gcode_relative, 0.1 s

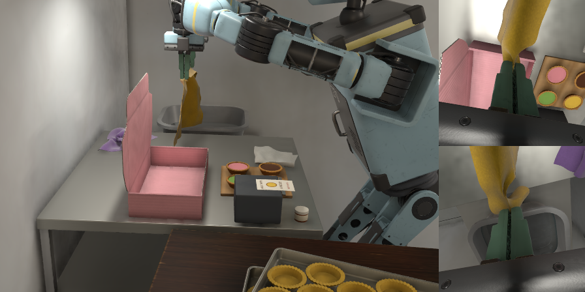R 567 -169 265, 0 0 -100, 100 -3 0, 1. L 572 13 267, 0 0 -100, -100 3 0, 2. Base. Camera 460 1450 580, 0 -94 -35, -100 -1 3

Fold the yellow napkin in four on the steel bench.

T1 G91 G1 X0.5 Y-0.5 Z3.0 A-0.2 B-0.1 C0.5 S0.0
T2 G91 G1 X-0.1 Y-0.3 Z2.3 A0.0 B-0.2 C0.2 S0.0
